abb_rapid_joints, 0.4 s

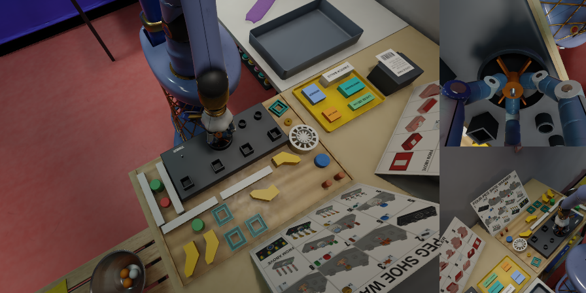R joints -13 14 -22 137 9 28 -138, 369 -49 83, 3 -2 -100, -52 85 -4, 17, tips 0 -16 146, 15 8 146, -15 8 146. Torso joints 517. Base. Camera 670 -166 726, -37 14 -92, 48 87 -6
MoveAbsJ [-12.7,14.1,-22.4,137.0,8.9,28.2,-138.2], vmax, fine, tool0;
g_MoveTo 17.2;
Set_thumb [0.0,-15.7,146.1];
Set_index [14.8,8.4,145.6];
Set_middle [-14.9,8.4,145.7];
Set_torso [516.5];
Set_base [0.0,0.0,0.0];

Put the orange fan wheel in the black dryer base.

MoveAbsJ [-12.5,16.0,-22.3,137.2,11.0,26.3,-140.2], vmax, fine, tool0;
g_MoveTo 1.9;
Set_thumb [0.0,0.0,138.2];
Set_index [-1.2,-4.6,135.6];
Set_middle [2.3,-4.1,134.7];
Set_base [0.2,0.0,0.0];
